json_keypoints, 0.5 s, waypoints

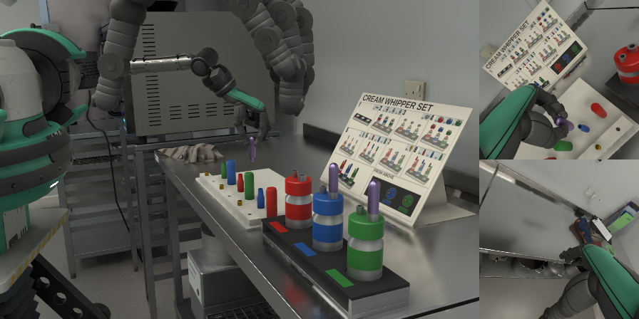R 339 -403 398, -1 0 -100, 98 -19 -1, 96, tips 15 -12 123, 21 106 124, 4 106 125, -13 107 122, -28 104 102. L 435 413 191, 0 1 -100, -100 -9 0, 9, tips 15 -36 124, 24 -58 125, 6 -61 125, -10 -41 57, -22 -41 52. Base. Camera 351 -692 426, 5 97 -25, 100 -6 -3
{"right": {"points": [339.9, -403.0, 517.6, 282.1, -392.3, 398.0, 396.0, -414.4, 397.2], "thumb": [15.0, -12.0, 123.1], "index": [21.1, 105.6, 124.2], "middle": [4.0, 106.3, 125.3], "ring": [-12.5, 106.7, 121.6], "little": [-28.1, 104.4, 102.2]}, "left": {"points": [434.8, 412.1, 310.8, 420.4, 412.0, 190.8, 449.1, 414.5, 190.8], "thumb": [15.1, -35.8, 124.1], "index": [23.7, -58.1, 125.4], "middle": [5.9, -61.3, 124.9], "ring": [-9.7, -41.3, 56.7], "little": [-21.6, -40.8, 51.6]}, "base": [0.0, 0.0, 0.000]}

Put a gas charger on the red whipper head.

{"right": {"points": [340.1, -403.1, 517.5, 282.3, -392.4, 397.9, 396.2, -414.4, 397.1]}, "left": {"points": [489.6, 297.3, 351.0, 480.1, 295.6, 231.0, 499.6, 299.8, 231.0], "thumb": [16.9, -52.6, 118.1], "index": [22.0, -49.5, 122.5], "middle": [5.7, -52.5, 121.1], "ring": [-10.7, -42.8, 55.5], "little": [-21.2, -40.7, 51.8]}}
